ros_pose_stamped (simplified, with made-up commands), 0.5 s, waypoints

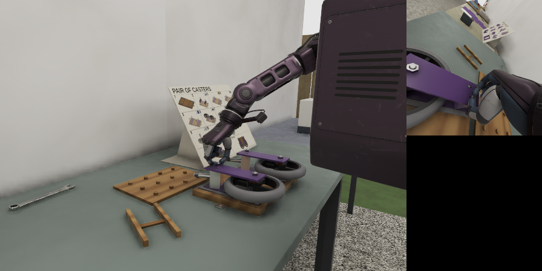R 436 -53 74, 0 -1 -100, 9 100 -1, 3, tips 15 27 90, 15 48 92, 6 37 55, -8 34 49, -18 34 45. Base. Camera -87 435 307, 75 -63 -21, -64 -77 1
pose: {position: {x: 0.4362, y: -0.0527, z: 0.0740}, orientation: {x: 0.044, y: 0.999, z: -0.003, w: 0.002}}
gripper: {position: 0.0027}
thumb: {thumb_x: 0.0147, thumb_y: 0.0273, thumb_z: 0.0901}
index: {index_x: 0.0151, index_y: 0.0484, index_z: 0.0924}
middle: {middle_x: 0.0058, middle_y: 0.0367, middle_z: 0.0547}
ring: {ring_x: -0.0079, ring_y: 0.0335, ring_z: 0.0494}
little: {little_x: -0.0178, little_y: 0.0336, little_z: 0.0449}
base: {forward: 0.0000, left: 0.0000, turn_left: 0.000}

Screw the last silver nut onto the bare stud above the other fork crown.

pose: {position: {x: 0.4362, y: -0.0547, z: 0.0728}, orientation: {x: 0.287, y: 0.958, z: -0.001, w: -0.001}}
gripper: {position: 0.0000}
thumb: {thumb_x: 0.0156, thumb_y: 0.0323, thumb_z: 0.0881}
index: {index_x: 0.0173, index_y: 0.0397, index_z: 0.0879}
middle: {middle_x: 0.0058, middle_y: 0.0377, middle_z: 0.0524}
ring: {ring_x: -0.0079, ring_y: 0.0336, ring_z: 0.0493}
little: {little_x: -0.0178, little_y: 0.0345, little_z: 0.0436}
base: {forward: 0.0000, left: -0.0002, turn_left: 0.000}
